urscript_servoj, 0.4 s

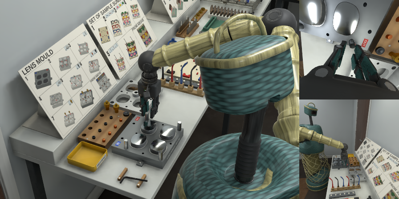R joints 118 32 49 97 -67 -63 -76, 800 -152 69, 0 0 -100, 79 61 0, 26. Torso joints 585. Base. Camera -404 477 1115, 72 -37 -59, -47 -88 -1
servoj([2.0613, 0.5536, 0.8519, 1.6923, -1.1778, -1.1052, -1.3289])
rq_move(195)
set_torso([0.585])
set_base([0.000, 0.000, 0.0000])

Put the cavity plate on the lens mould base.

servoj([2.0921, 0.5462, 0.8468, 1.6796, -1.1429, -1.1220, -1.2284])
